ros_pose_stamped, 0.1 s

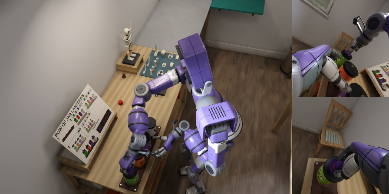R 515 174 158, -1 -1 -100, 88 48 -2, 28, tips 16 23 124, 24 68 125, 6 66 126, -10 43 56. L 342 61 164, 90 -24 -37, -26 -96 0, 96, tips 15 9 124, 21 -103 125, 4 -103 125, -12 -103 121. Base. Camera 469 814 1552, -9 -63 -77, -98 20 -6
right_pose: {position: {x: 0.5153, y: 0.1744, z: 0.1580}, orientation: {x: -0.511, y: -0.859, z: 0.007, w: 0.004}}
right_gripper: {position: 0.0283}
right_thumb: {thumb_x: 0.0157, thumb_y: 0.0235, thumb_z: 0.1244}
right_index: {index_x: 0.0243, index_y: 0.0676, index_z: 0.1254}
right_middle: {middle_x: 0.0064, middle_y: 0.0659, middle_z: 0.1256}
right_ring: {ring_x: -0.0098, ring_y: 0.0426, ring_z: 0.0559}
left_pose: {position: {x: 0.3422, y: 0.0613, z: 0.1635}, orientation: {x: 0.821, y: -0.109, z: 0.555, w: 0.075}}
left_gripper: {position: 0.0960}
left_thumb: {thumb_x: 0.0152, thumb_y: 0.0094, thumb_z: 0.1236}
left_index: {index_x: 0.0209, index_y: -0.1026, index_z: 0.1249}
left_middle: {middle_x: 0.0044, middle_y: -0.1029, middle_z: 0.1250}
left_ring: {ring_x: -0.0121, ring_y: -0.1035, ring_z: 0.1214}
base: {forward: 0.0000, left: 0.0000, turn_left: 0.000}

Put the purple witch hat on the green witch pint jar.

right_pose: {position: {x: 0.5153, y: 0.1744, z: 0.1582}, orientation: {x: -0.511, y: -0.859, z: 0.006, w: 0.004}}
right_gripper: {position: 0.0411}
right_thumb: {thumb_x: 0.0157, thumb_y: 0.0165, thumb_z: 0.1244}
right_index: {index_x: 0.0243, index_y: 0.0756, index_z: 0.1255}
right_middle: {middle_x: 0.0064, middle_y: 0.0754, middle_z: 0.1256}
right_ring: {ring_x: -0.0098, ring_y: 0.0416, ring_z: 0.0594}
base: {forward: 0.0001, left: 0.0002, turn_left: 0.000}
